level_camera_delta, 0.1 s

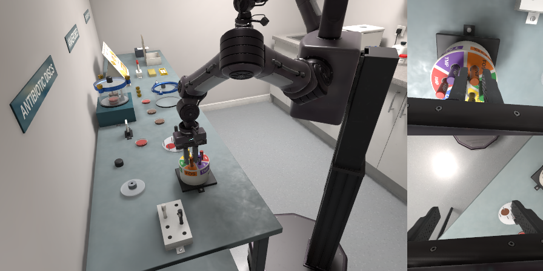R 152 301 1101, 0 100 0, -47 0 -88, 110. L -70 582 769, -1 100 0, -96 -1 -30, 21. Base. Camera 695, -2 53 85, 100 4 0

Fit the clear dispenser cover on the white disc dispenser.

R500500500 L500469501 B500500500
